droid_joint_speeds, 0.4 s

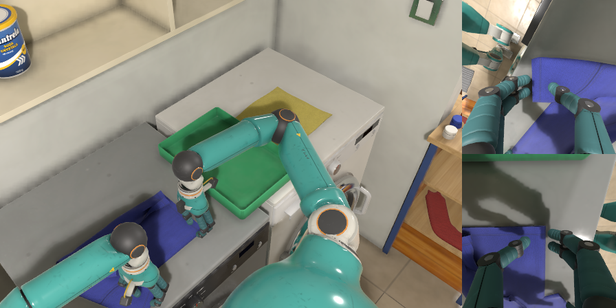R joints 115 61 -62 121 101 -98 -94, 419 -102 30, -1 0 -100, -100 -3 1, 28, tips 0 -23 146, 12 22 147, -12 22 147. L joints 122 67 -70 134 -74 90 124, 360 113 29, 0 0 -100, 88 48 1, 28, tips 0 23 146, 12 -22 147, -12 -22 147. Torso joints 335. Base. Camera -121 309 1003, 48 -49 -72, -72 -69 -1

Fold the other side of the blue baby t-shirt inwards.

[-0.05, 0.00, -0.02, 0.03, -0.07, 0.05, 0.00, 0.78, 0.000, 0.000, 0.000, 0.000, 0.000, 0.000, 0.000, 0.000, 0.000, -0.07, 0.00, -0.01, 0.02, -0.07, -0.02, 0.00, 0.78, 0.000, 0.000, 0.000, 0.000, 0.000, 0.000, 0.000, 0.000, 0.000, 0.001, 0.000, 0.000, 0.000]
